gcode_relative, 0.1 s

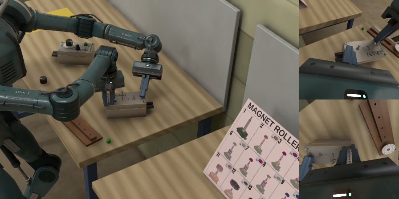R 441 52 80, 0 0 -100, -91 -41 0, 15. L 561 111 82, -12 -83 -55, -99 14 0, 0. Base. Camera 687 -1362 1247, -5 78 -63, 100 8 2

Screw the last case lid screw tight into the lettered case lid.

T1 G91 G1 X-0.1 Y-1.2 Z4.6 A0.1 B-0.3 C0.8 S14.6
T2 G91 G1 X-1.6 Y-0.3 Z7.2 A0.6 B-0.1 C0.0 S0.0
